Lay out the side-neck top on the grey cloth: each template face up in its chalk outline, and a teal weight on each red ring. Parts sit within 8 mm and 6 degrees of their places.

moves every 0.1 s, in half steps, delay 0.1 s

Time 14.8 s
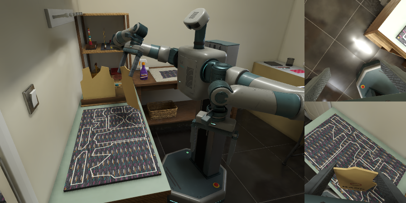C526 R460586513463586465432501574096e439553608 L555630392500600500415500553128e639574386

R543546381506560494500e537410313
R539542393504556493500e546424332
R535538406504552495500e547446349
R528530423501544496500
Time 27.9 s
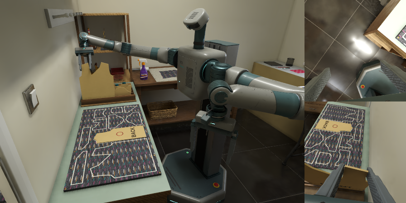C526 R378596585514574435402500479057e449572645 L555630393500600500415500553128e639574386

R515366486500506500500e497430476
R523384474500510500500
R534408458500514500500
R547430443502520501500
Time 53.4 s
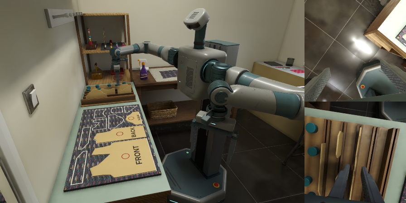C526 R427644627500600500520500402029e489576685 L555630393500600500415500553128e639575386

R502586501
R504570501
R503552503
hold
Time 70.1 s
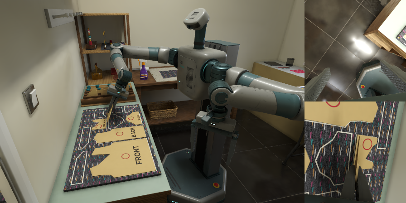C526 R428651521455589492413454484003e436568605 L555630392500600500415500553128e639574386

hold
hold
hold
hold
hold
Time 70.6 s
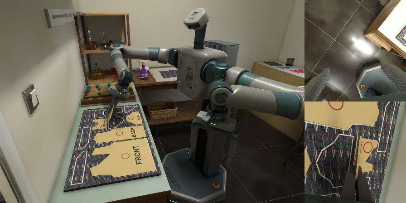C526 R429652519454588491413453482003e436568604 L555630392500600500415500553128e639574386

hold
R499498504
hold
hold
R501498504
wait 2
R499506502
R499516502
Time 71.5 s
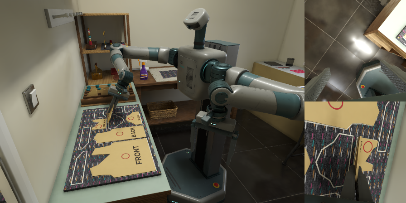C526 R429652520454588491413453482003e436568604 L555630392500600500415500553128e639574386

R501532503
R501544503
R503544503e498524493
R501534503 Le497502497
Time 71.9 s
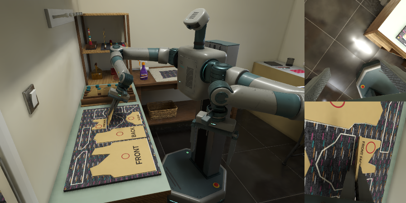C526 R429657520454588491413453482003e435571604 L555630392500600500415500553128e639574386

R501520503
R501508503500500500526
R501504503
hold
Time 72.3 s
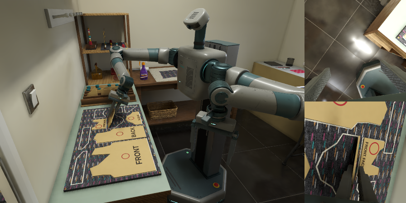C526 R429660520454588491413453482028e435573603 L555630392500600500415500553128e639575386

hold
R503498503
R509498505
R517500505
R531502508
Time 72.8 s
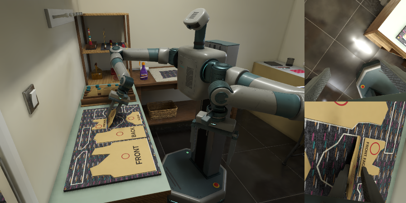C526 R429660520454588491413453482030e435573603 L555630392500600500415500553128e639575386

R543504511
R555506513
R558506514
R562506515
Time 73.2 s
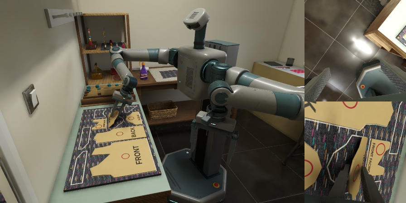C526 R436661521454588491413453482030e435574602 L555630392500600500415500553128e639575386

R562504515
R562500515
R558494514
R550482513
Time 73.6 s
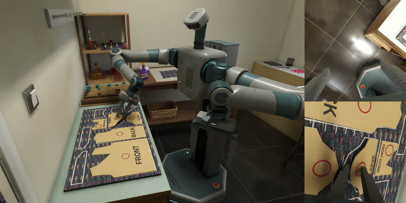C526 R445662523454588491413453482030e435577600 L555630392500600500415500553128e639575386

R543472511
R533470508
R523474507
hold
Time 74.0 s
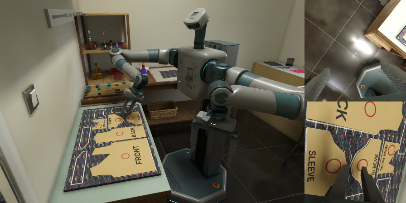C526 R452658524454588491413453482029e435576597 L555630392500600500415500553128e639575386

R507490504
hold
hold
hold
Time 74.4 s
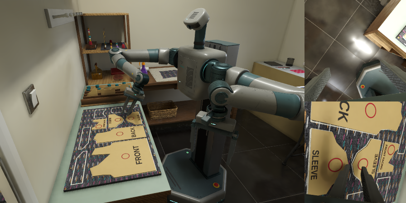C526 R453657525454588491413453482029e435575597 L555630392500600500415500553128e639575386

R493496510499504497500
R485494522497508495500
R467492544493518489500
R452488567491528482500e515486620
R431482594487540475500e530480660 Le498498499
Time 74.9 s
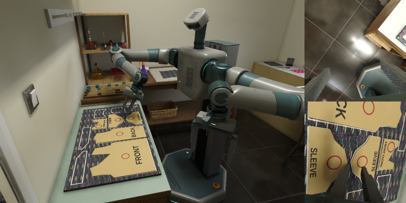C526 R451656527456589492412455486029e435574601 L555630392500600500415500553128e639575386

R414478616485550468500e547476680
R403472631486558464500
R396472640486564464500
R392470645488566465500
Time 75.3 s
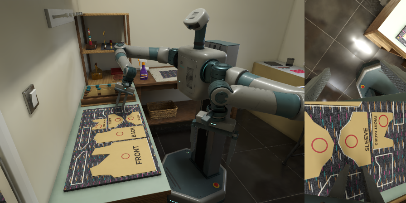C526 R439654543468595494406469511029e441571627 L555630393500600500415500553128e639574386

R390470644491568468500
R390468646492568470500e558494597
R390468646496570474500e546494573
R388468645496570478500e539490556
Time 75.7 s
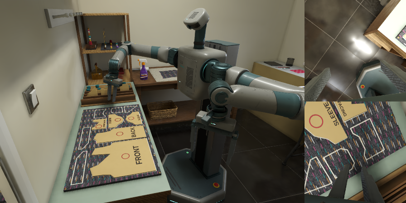C526 R422649565485599497412488545029e451570649 L555630393500600500415500553128e639574386

R388468645499570483500
R387470647500570487500
R386468645501568490500
R390468640500566492500
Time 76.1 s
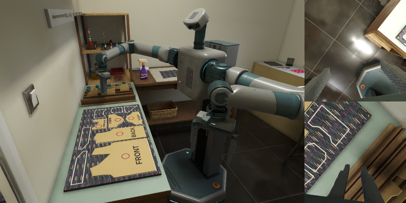C526 R404645587496600499434498575029e457569656 L555630393500600500415500553128e639575386

R394470633502564494500e494494492
R408474614501556496500e491492487
R422478595503546499500e487492481
R445484569504534501500e490492484
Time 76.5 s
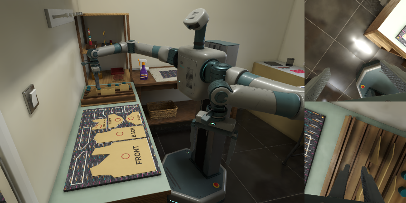C526 R387640608501600499463501593029e457569657 L555630393500600500415500553128e639574386

R462488547503522503500
R479492527503514503500
hold
hold
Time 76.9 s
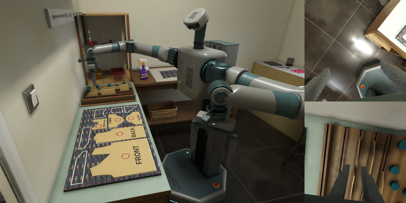C526 R380638617500600499478501598029e456568655 L555630393500600500415500553128e639574386

hold
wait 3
R503498499
hold
hold
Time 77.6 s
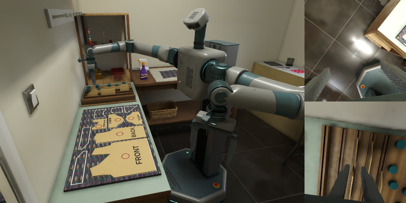C526 R379638618500600500480500598029e456568655 L555630393500600500415500553128e639574386

R502506501
R502518501
R501540503
R502560501
R502576501
